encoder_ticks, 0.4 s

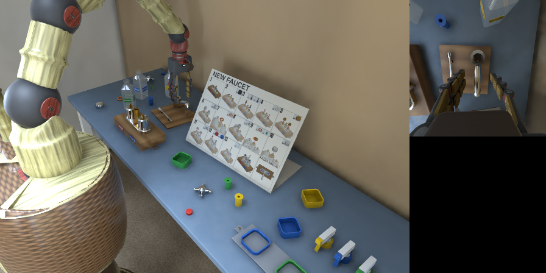R joints -22 35 29 70 0 45 -64, 658 249 86, 0 -1 -100, 100 -7 0, 63. Torso joints 280. Base. Camera -101 -818 809, 52 62 -59, 77 -64 0
1801,2450,2383,2850,2045,2557,1320,63,280,0,0,2048

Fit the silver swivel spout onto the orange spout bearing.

1802,2479,2395,2840,2048,2523,1326,29,280,0,0,2048
